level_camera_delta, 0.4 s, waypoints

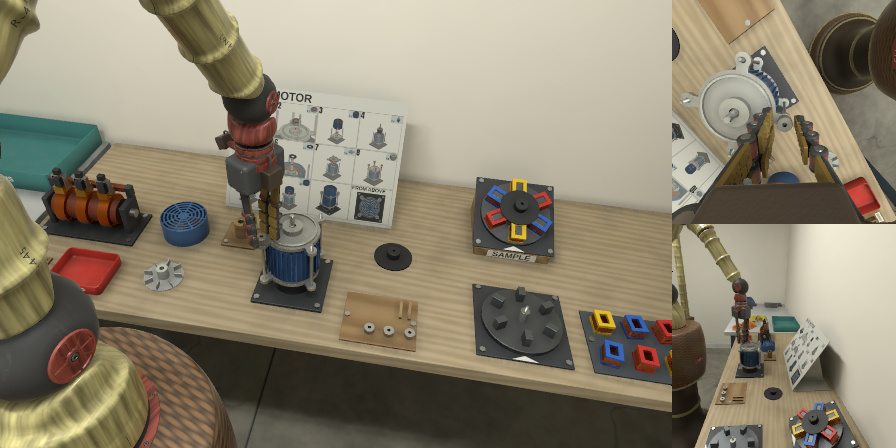R -114 636 689, 0 100 0, -63 0 -77, 28. Base. Camera 1614, 3 66 75, 100 -4 0

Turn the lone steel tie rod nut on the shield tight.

R500499499500476500498 B500500500
